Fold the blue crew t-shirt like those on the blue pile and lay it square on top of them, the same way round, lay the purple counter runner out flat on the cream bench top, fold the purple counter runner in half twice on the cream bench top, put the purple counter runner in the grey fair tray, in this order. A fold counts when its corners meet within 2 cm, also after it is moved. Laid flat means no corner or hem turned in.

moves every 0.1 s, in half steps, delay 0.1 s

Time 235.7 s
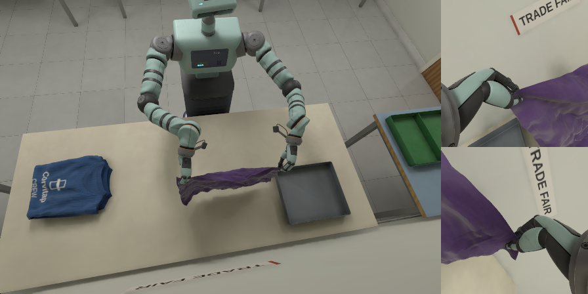C566 R478715307468587463514466407000t513535605i517543605m503538604e436707393 L579715322468587463485534593000t513466604i518454605m504461604e605714427

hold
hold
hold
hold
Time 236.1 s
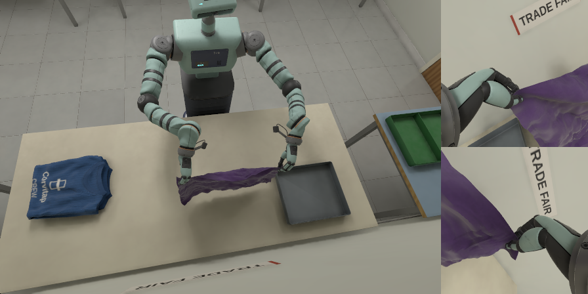C566 R478715307468587463514466407000t513535605i517543605m503538604e436707393 L579715322468587463485534593000t513466604i518454605m504461604e605714427

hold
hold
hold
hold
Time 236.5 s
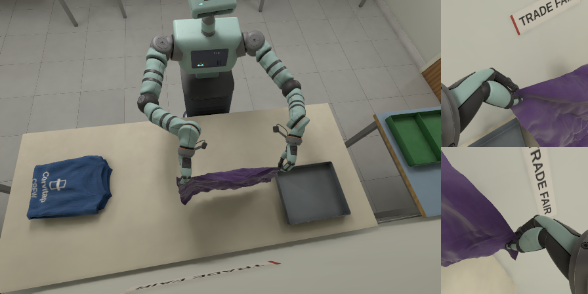C566 R478715307468587463514466407000t513535605i517543605m503538604e436707393 L579715322468587463485534593000t513466604i518454605m504461604e605714427

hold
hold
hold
R498498496 L500496496
R500498488498500500500 L502496488498500500500
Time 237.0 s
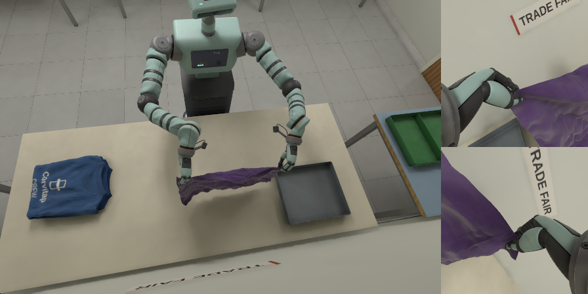C566 R478715306468587463514466407000t513535605i517543605m503538604e436707393 L579715322468587463485534593000t513466604i518454605m504461604e604714426

R500498482496500500500 L502498482496500498500
R500500478496500500500 L504498478494500498500
R500502474494500500500 L504500476494500500500
R500504474492500498500 L506504474494500500500
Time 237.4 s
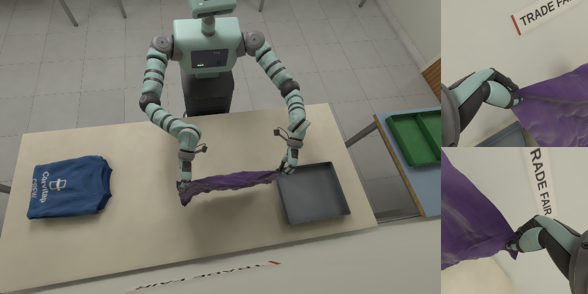C566 R478716301468586461514464408000t513535605i517543605m503538604e440705392 L580715317468586461486537592000t513466604i518454605m504461604e601713424

R498510480492500498500 L506510480492500498500
R496518488492500500500 L504518490492500498500
R494526502494500500500 L504526504494500498500
R492530514494500498500 L500530516494500498500
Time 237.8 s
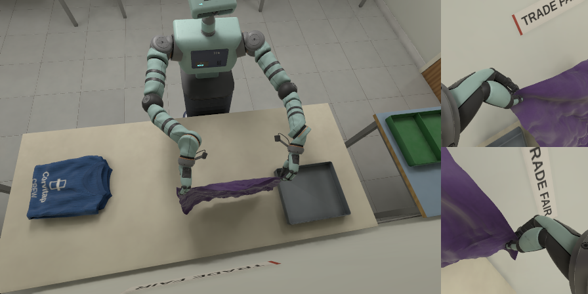C566 R478719297468584456514459410000t514535605i517543605m503538604e440707393 L582719313469584457487541590000t513466604i518454605m504461604e600716423

R490532524494500498500 L498532524494500500500
R492532530494500498500e470528506 L498530530494500500500
R494528532494500498500 L496526532494500500500
R494524532496500500500 L494522534494500500500
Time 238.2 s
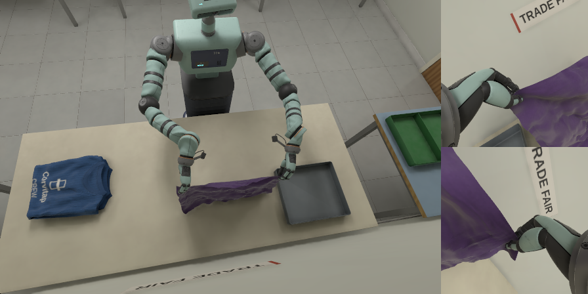C566 R477727301469583453514454412000t514535605i517543605m503538604e432714394 L582727317469583453487545588000t513466604i518454605m504461604e604724429

R494520534496500500500 L494520534496500500500
R494518536496500498500 L494520534496500500500
R494518534496500498500 L494518536496500498500
R494518534496500500500 L492516536496500498500
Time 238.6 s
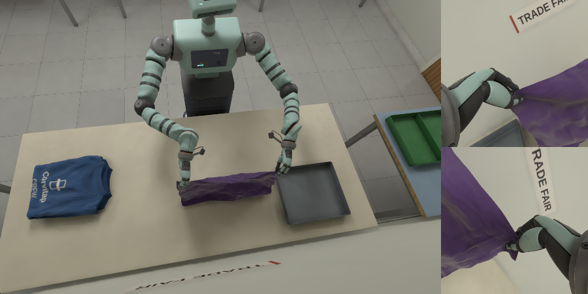C566 R476732308470581450513451414000t514535605i517543605m503538604e426721397 L581732324470581450486549586000t513466604i518454605m504461604e609731436

R496516534496500500500 L492516534496500500500
R496516534494500500500 L492518534494502500500
R494520534 L494520532
R494520534496500500500e484518512 L494520532496500500500
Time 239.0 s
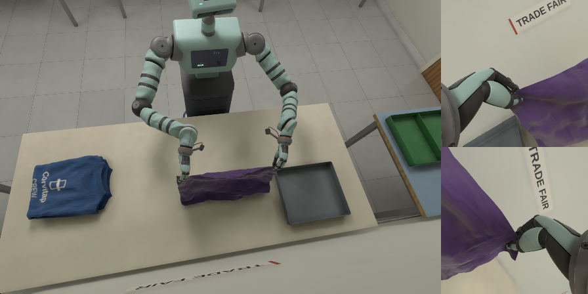C566 R475736315470579446514448416000t514535605i517543605m503538604e422726400 L579737331470579447487552584000t513466604i518454605m504461604e611737443

R496522532496500498500e484516512 L494520532494500500500
R494522532496502498500 L494522532
R494522530496502500500 L494522532496500500500
R494522530494500500500 L494522530494500498500
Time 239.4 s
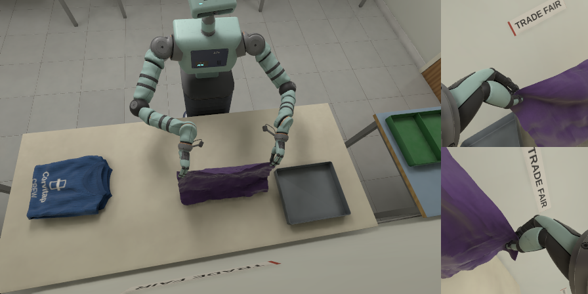C566 R474742322471578444513445417000t514535605i517543605m503538604e418731403 L578742338470577444487555583000t513466604i518454605m504461604e612743450

R494524530 L494524530
R494524530496500498500 L494524530496500500500
R496526532494500500500 L494524530494500500500
R496526530496500500500 L496524530
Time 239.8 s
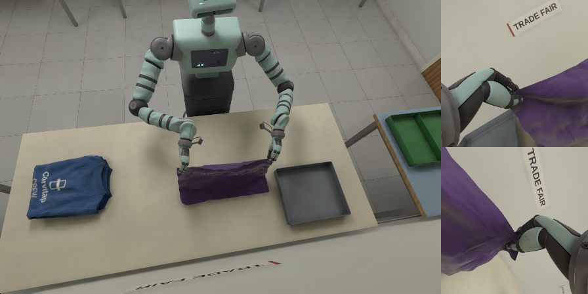C566 R473747327471576442513443419000t514535605i517543605m503538604e416735406 L577747343471576442487557581000t513466604i518454605m504461604e612747455

R494524528496500498500 L496524528496500500500
R494522526e490512512 L496522526496500500500
R496518522496500500500 L496518522496500498500
R496514518 L496514518
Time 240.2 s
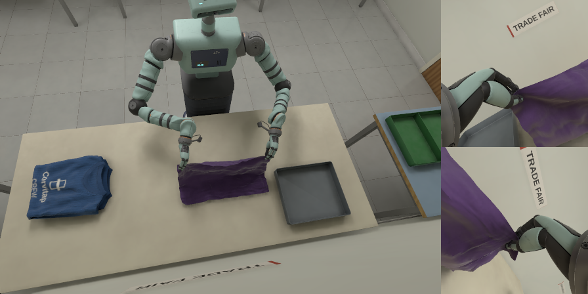C566 R472753334472574439512440421000t514535605i517543605m503538604e412740410 L577753350471574439488560579000t513466604i518454605m504461604e610754463

R496510514498502500500 L498510514498500500500
R498506510 L498506510
L498502506
L498498504
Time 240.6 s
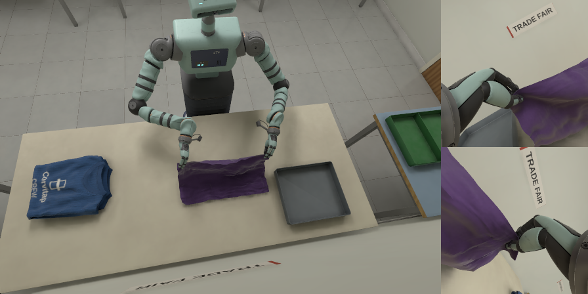C566 R471756336471573438512439422000t514535605i517543605m503538604e412742412 L576756352472573438488562578000t513466604i518454605m504461604e609756465

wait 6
R498498502
hold
hold
hold
R498502506498500500500 L498502508
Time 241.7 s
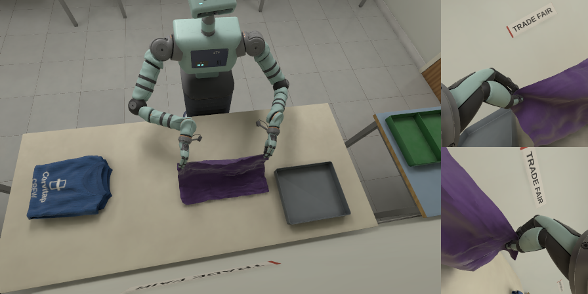C566 R471756336471573438512439422000t514535605i517543605m503538604e412742412 L576756352472573438488561578000t513466604i518454605m504461604e609756465

R496506514 L498508514498500500500
R494512522496500500500 L498514522496500500500
R492518528 L498518530496500498500
R492524532496500498500 L498520534496500498500
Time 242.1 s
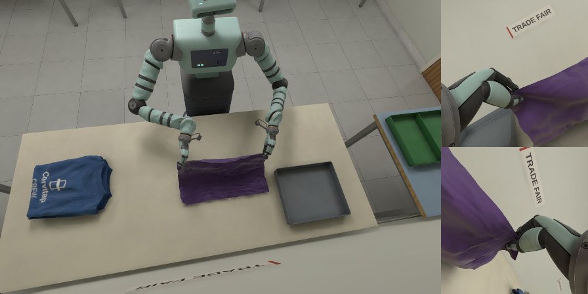C566 R471759339471572437512437423000t514535605i517543605m503538604e411743413 L576759356472572437488563577000t513466604i518454605m504461604e609758469

R492524534496500498500e486514518 L498524534496500500500
R492526534496500500500e488512518 L496526534496500500500
R492526534496500500500 L496524534494500500500
R492524534494500500500 L498524534
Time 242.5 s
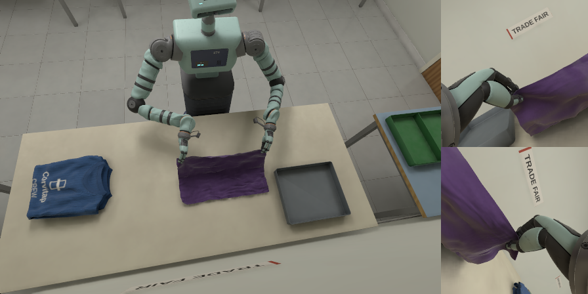C566 R469765347472570434512435425000t514535605i517543605m503538604e407748419 L575765364472570434488566574000t513466604i518454605m504461604e606763479

R492524534494500500500 L496526536496502498500
R492526534494500498500 L496524536494502498500
R494526534494500498500 L498524534494500500500
R494524534494500500500e492512520 L496526534494500500500
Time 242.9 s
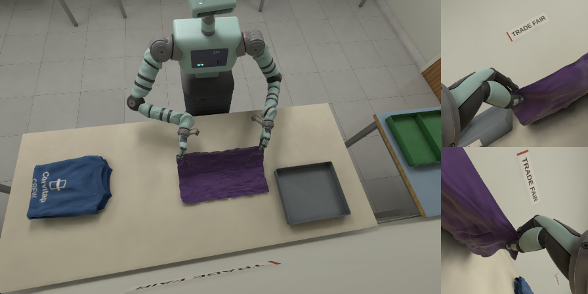C566 R467771354473567431511431428000t514535605i517543605m503538604e405752425 L575771371472567431489569572000t513466604i518454605m504461604e603766488

R492524534494500500500e492512518 L494526534494500498500
R492526534494500498500e494514522 L496524534494500498500
R494526534494500498500e496516524 L496524534494500500500
R494524532494500500500e496514522 L496522534494500500500
